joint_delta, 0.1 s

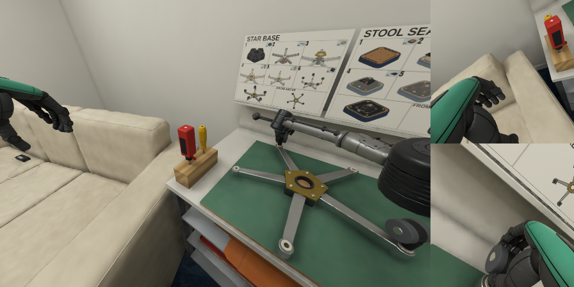R joints 103 26 -102 49 40 -58 81, 804 -316 86, 30 -21 -93, 75 -55 37, 42, tips 15 15 124, 21 72 126, 4 73 126, -13 76 122, -27 67 109. L joints 134 88 -88 112 96 -85 15, 460 365 283, -1 -1 -100, -98 20 1, 62, tips 15 -8 124, 21 -85 126, 4 -85 125, -12 -86 122, -27 -88 109. Torso joints 171. Base. Head 0 20. Camera 190 1 434, 84 0 -54, 0 -100 0

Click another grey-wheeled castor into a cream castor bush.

R504504504507503494493485t505546483i499474492m501483494r501493498l500500500 L502499501499501498500499t499501500i500500500m500500500r500500500l500501500 B500500500
